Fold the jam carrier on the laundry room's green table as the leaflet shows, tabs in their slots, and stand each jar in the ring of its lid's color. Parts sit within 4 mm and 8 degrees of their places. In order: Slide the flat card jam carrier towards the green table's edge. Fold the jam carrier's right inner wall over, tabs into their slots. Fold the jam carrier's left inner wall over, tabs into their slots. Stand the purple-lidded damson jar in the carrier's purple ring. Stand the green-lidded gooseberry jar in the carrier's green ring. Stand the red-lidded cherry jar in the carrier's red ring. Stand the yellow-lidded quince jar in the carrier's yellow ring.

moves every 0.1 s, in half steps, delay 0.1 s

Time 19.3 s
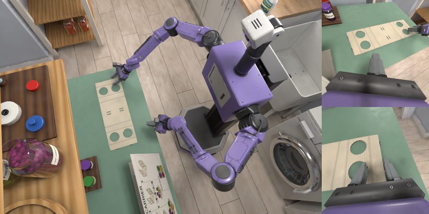C568 R427812425430567477468499595048e527740487 L487781338426564520526500597000e566708262

R612500492500500500500
R609500493
R610502491
R605502491
R594502492
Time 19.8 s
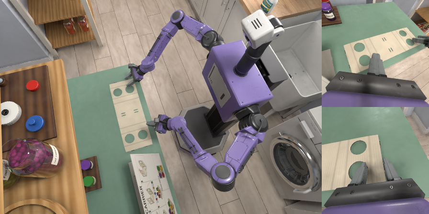C568 R452812423429567477468499595048e536736496 L487781338426564520526500597000e566708262

R579500494
R557502495
R539502497
R522502499500502500500
R509500499
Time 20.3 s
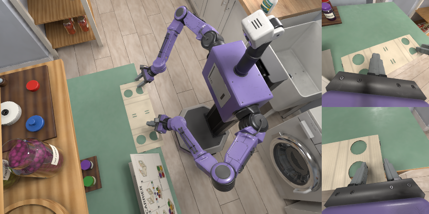C568 R466812422429567477468499595048e540733499 L487781338426564520526500597000e566708262

hold
hold
hold
R499498502500500500515
hold
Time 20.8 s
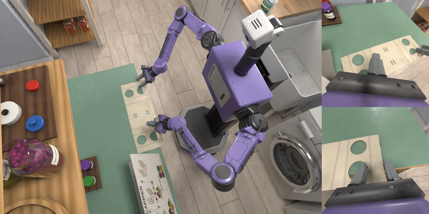C568 R467812422429567477469499595056e540733499 L487781338426564520526500597000e566708262

R500496500
hold
hold
R500500500
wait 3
R508484503 L491512512
R517468506497500501500 L485528524
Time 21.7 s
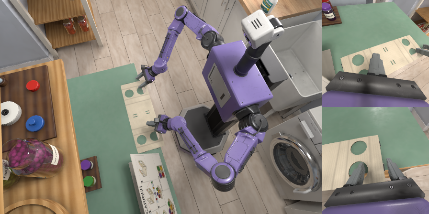C568 R467811422429567477469499595063e540733499 L487781338426564520526500597000e565708263

R534462512484508509500 L474552544500504500500
R548472520470518517500 L466570558500506500500
R555488520455526524500 L462582565500508500500
R549500518447528530493 L462588565500508500500
R544508514439526533500 L468590554500508500500
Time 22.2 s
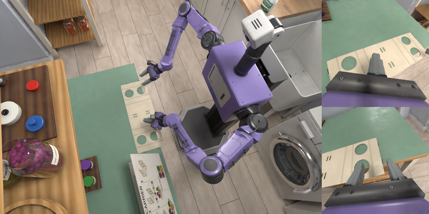C568 R475805425420554475479515597063e546728503 L481794349427564522529500596000e553719274

R541512511435522534488 L477588539
R543514511433518533500e505552491 L488570521
R543516511433514531500 L497548509
R539524510436510530500 L501528503
R529532508441506528500 L501520498
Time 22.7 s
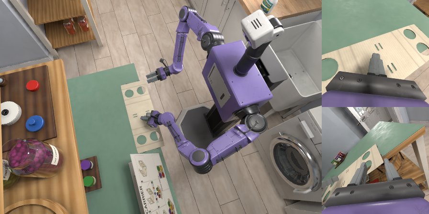C568 R485809429406514470484559579050e547739501 L477811356427564524532500595000e550730280

R510532502461502520500 L501512498500502500500
R492526497480500510500
R487516495
hold
L500502500
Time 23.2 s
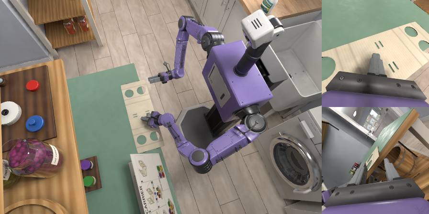C568 R485814428405500470479571567050e546748496 L477812356428564525533500595000e550731280

hold
hold
L500504500
L500506500
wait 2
R489500496
R474502490
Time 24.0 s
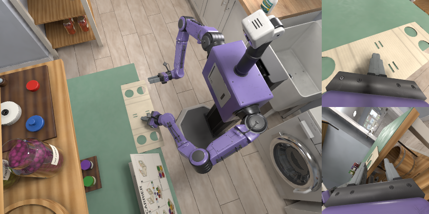C568 R485814428405500470479571568050e546748496 L477812356427564525533500594000e550731280

R459502485500502500500
R449502482500502500495
R455498484
R467492486500500500487
R484474490 L501508498
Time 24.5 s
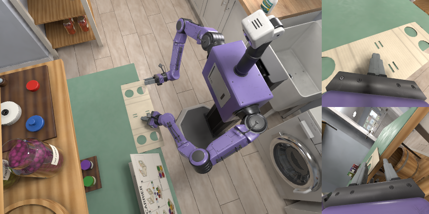C568 R475813425404500471479571568034e543750494 L477812356427564525533500594000e550731280

R495454492500500500491e505478515
R501436485e510470520
R505428481500500500493
R506426470
R510430467500500500482
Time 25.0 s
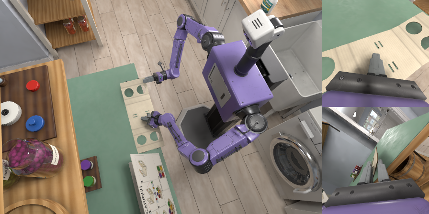C568 R476799421404500471480571568006e544744498 L477812356427564525533500594000e550731280

R508442467
R507458475
R504478484
hold
hold
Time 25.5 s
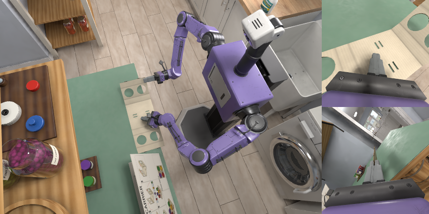C568 R477792417404500471479570568002e544741498 L477812356427564525533500594000e550731280

hold
R502490490511500504500
R506478479524500509500
R510464461548500515500
R515458446565500521500
R519458435576500525500e490530481
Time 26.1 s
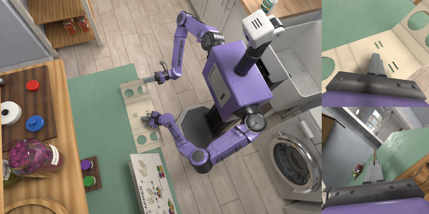C568 R479788412404500471476555580002e542742497 L477812356427564525533500594000e550731280

R521464429580498527500e490540475
R521474431582498527500
R519482435582498527500
R515490446583500528500
R512496455583500528500
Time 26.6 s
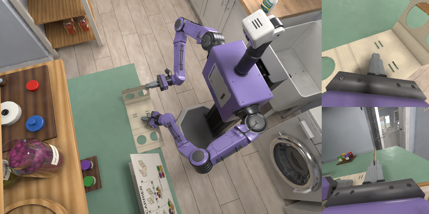C568 R483781397404500471471493595002e539752491 L477812356427564525533500594000e550731280

R511502464583498528500e494530475
R510504465583498528500e498530476
R510506467583498528500e500528477
R509510469583498528500e497526478
R508512473584498526500e497522480
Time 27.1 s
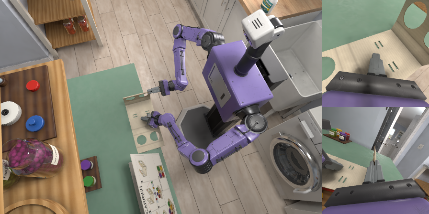C568 R486782388404500471480427565002e538758485 L477812356427564525533500595000e550731280

R507514475584498526500e497520480
R506516479584498526500e498518482
R505518481584498526500e498516482
R506522479584498526500e499518480
R506526477584498526500e499520478
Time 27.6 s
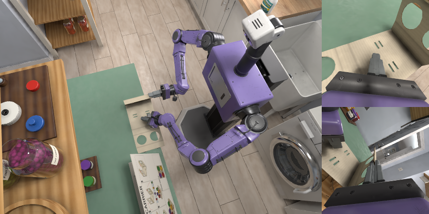C568 R487784384404500471497401513002e537763480 L477812356427564525533500594000e550731280

R506530477582500526500e502522477
R506536479583500524500e504520478
R505540481583500524500e504520478
R504544482583500524500e504520478
R505546485583500524500e506520479
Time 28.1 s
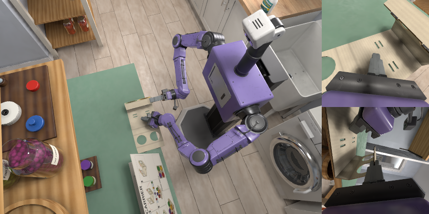C568 R489790378404499471516414451002e538768474 L477812356427564525533500595000e550731280

R505548487583500524500e506518479
R505548487583500524500e508518479
R505546487580500525500e507518481
R504544489573500522500e507518481
R504542489565500519500e507516481
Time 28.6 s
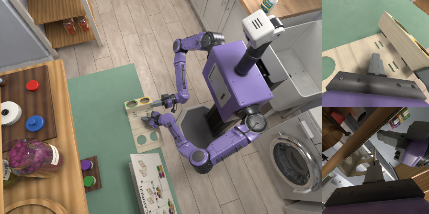C568 R490800375404499471527464411002e539773469 L477812356427564525533500594000e550731280

R503538492552500515500e507512486
R502534494541500511500e507510488
R501530498525500507500
R500526500514500503500
hold
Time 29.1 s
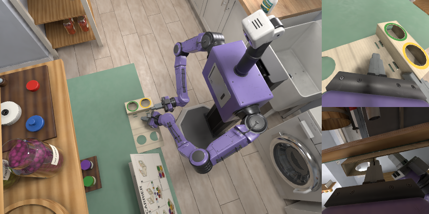C568 R491808373404499471529498404002e541775466 L477812356427564525533500594000e550731280

R499512502
hold
hold
R501502498
R499496496
